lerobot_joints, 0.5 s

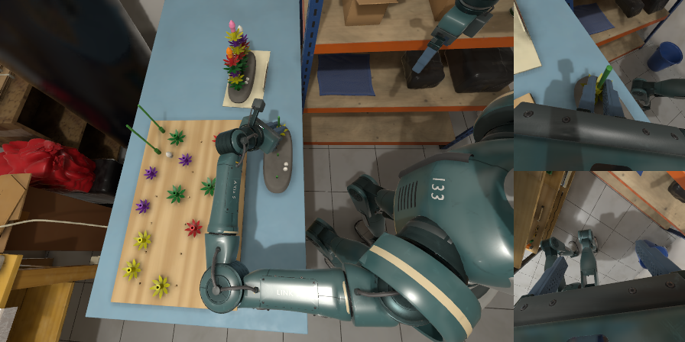R joints -8 121 35 125 -51 91 -133, 307 -282 200, 0 0 -100, 0 -100 0, 110. L joints 76 50 -75 99 -63 58 -48, 485 86 71, 4 -77 -64, -100 -6 0, 13. Torso joints 231. Base. Camera 234 335 681, 30 -17 -94, -68 -73 -9
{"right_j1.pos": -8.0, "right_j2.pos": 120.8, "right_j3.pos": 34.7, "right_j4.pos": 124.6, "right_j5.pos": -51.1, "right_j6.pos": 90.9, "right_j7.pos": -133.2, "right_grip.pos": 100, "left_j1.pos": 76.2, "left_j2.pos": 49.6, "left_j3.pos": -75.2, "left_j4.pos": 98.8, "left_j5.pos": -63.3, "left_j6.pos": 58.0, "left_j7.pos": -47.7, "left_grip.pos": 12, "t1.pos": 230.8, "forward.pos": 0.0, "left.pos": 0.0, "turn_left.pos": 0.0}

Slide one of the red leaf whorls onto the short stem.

{"right_j1.pos": -8.0, "right_j2.pos": 120.9, "right_j3.pos": 34.7, "right_j4.pos": 124.6, "right_j5.pos": -51.1, "right_j6.pos": 90.9, "right_j7.pos": -133.2, "right_grip.pos": 100, "left_j1.pos": 76.2, "left_j2.pos": 50.0, "left_j3.pos": -75.1, "left_j4.pos": 98.9, "left_j5.pos": -63.1, "left_j6.pos": 58.2, "left_j7.pos": -47.8, "left_grip.pos": 28, "t1.pos": 230.7, "forward.pos": -0.2, "left.pos": 0.1, "turn_left.pos": 0.0}
